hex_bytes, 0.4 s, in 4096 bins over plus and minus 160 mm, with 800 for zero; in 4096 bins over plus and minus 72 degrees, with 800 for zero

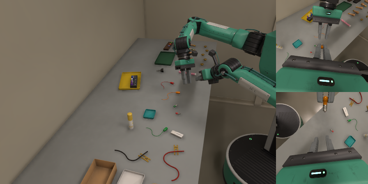R 223 679 1104, 8 87 -48, -78 -24 -57, 26. L 268 615 1024, -43 60 67, 90 19 40, 9. Camera 832, -4 55 83, 100 7 0

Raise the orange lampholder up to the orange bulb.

5AB6C58BF93D6AD5A6C358028018018007FF805FF2
